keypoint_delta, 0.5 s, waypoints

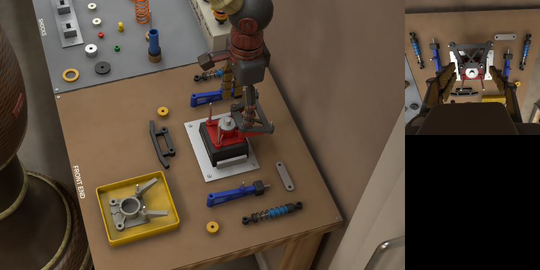R 104 1052 821, 1 100 0, 31 0 -95, 81. Camera 1191, 2 82 58, 100 -2 0

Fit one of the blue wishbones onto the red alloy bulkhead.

R490484408517499447482499551
